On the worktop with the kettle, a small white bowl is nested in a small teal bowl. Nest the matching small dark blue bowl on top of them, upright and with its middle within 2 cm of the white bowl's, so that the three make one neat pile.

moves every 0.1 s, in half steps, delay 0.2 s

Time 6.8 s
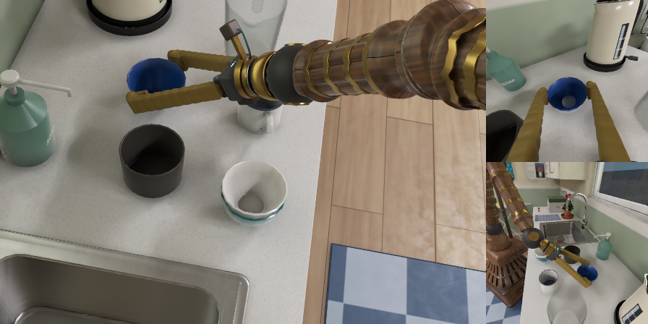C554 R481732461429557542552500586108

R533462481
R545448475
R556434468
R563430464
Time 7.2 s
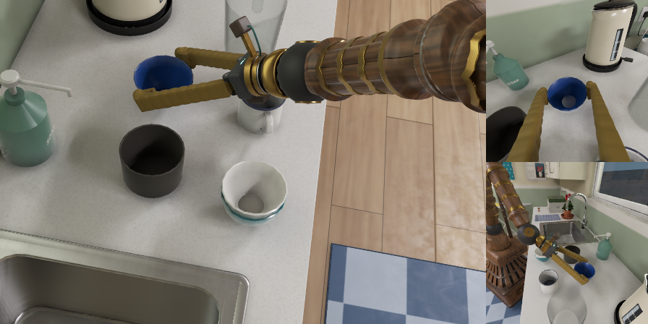C554 R487724457429556543552500586108

R566432454500496500500
R564440441500490500500
R560454429500482498500
R556470416498478498500
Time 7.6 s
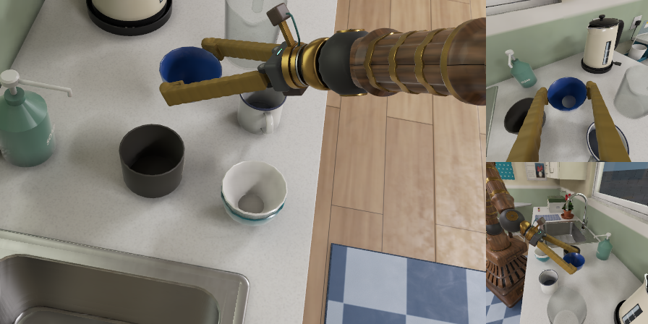C554 R500709447428556541549500587108

R551486407498474498500
R546496402498472500500
R545504400498472500500
R545506400498472498500
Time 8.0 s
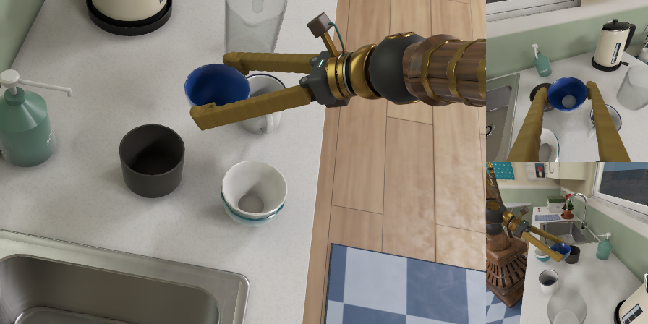C554 R510705428423557528534499594108

R545508408498476498500
R544508416498480498500
R541510432
R535512447498494500500
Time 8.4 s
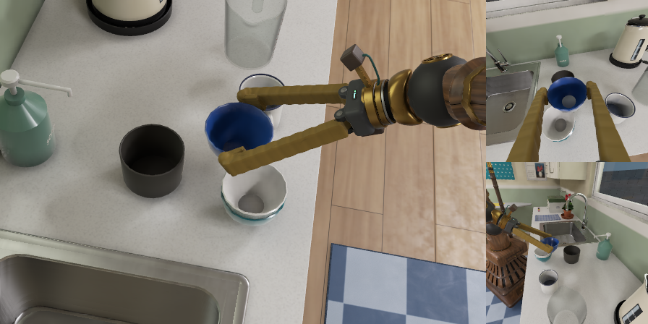C554 R520706407419557515518499598108

R526510464498496500500
R518508479
R510506489
R507502495
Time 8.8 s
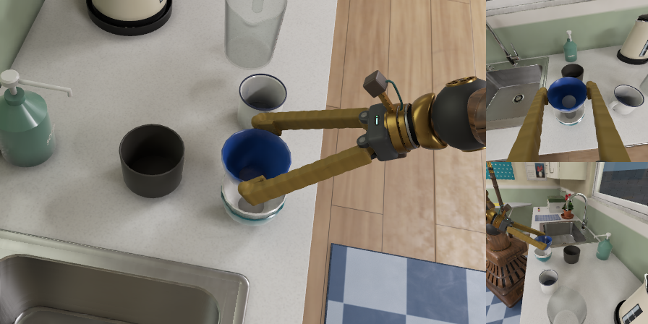C554 R524708400419557513516500599108

hold
hold
R502502500
hold
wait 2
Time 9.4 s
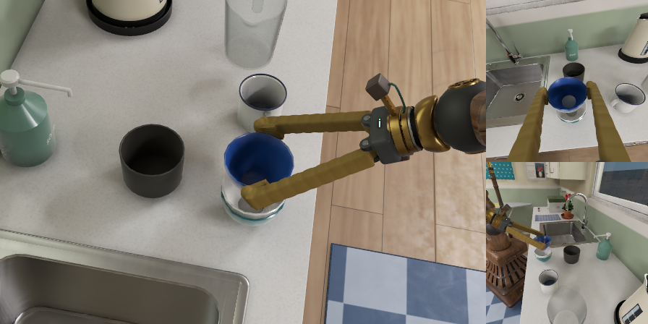C554 R524708400419557513516500599108

R504514501
R506528503
R506542503
R506548503
R504544501
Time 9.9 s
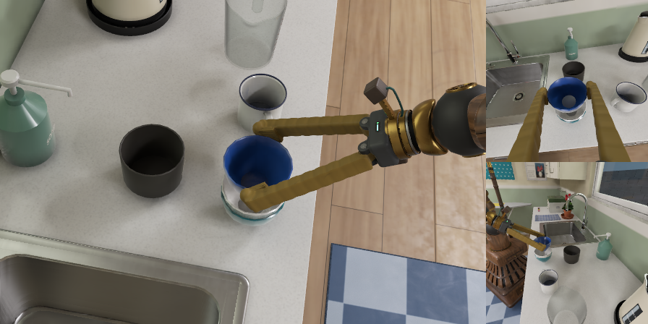C554 R525713400419557513516500599108

R504536499
R504526499
R504520501
R504512501
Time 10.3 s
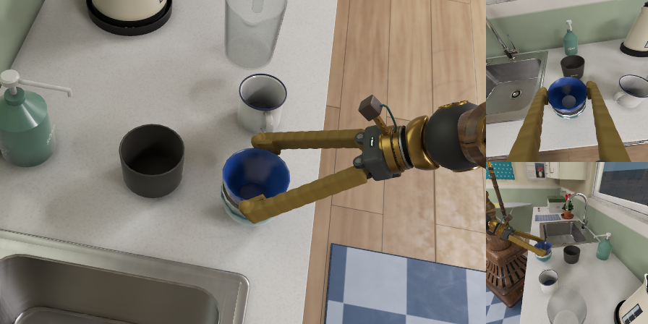C554 R525720400419557513516500599108

hold
hold
R502502500500498500518
hold
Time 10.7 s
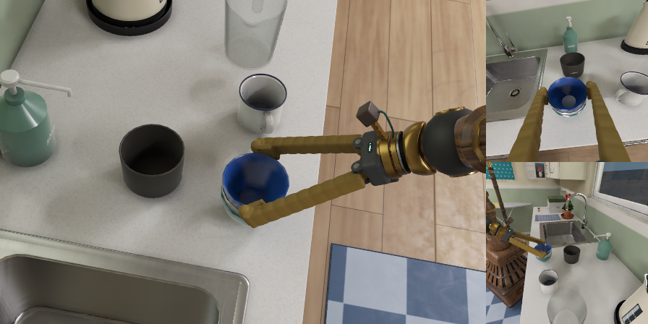C554 R525722400419557513516500599108

hold
hold
hold
hold
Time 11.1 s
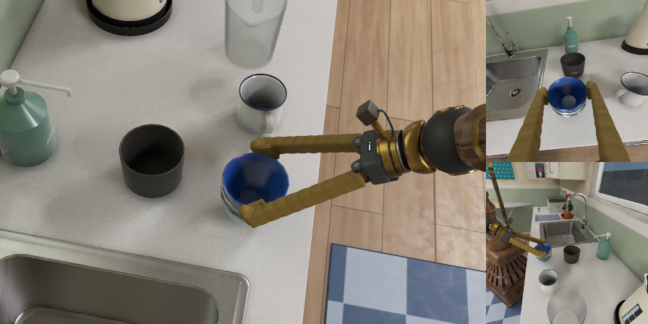C554 R525722400419557512515500599113

hold
hold
R504498499500500500513
R511490498
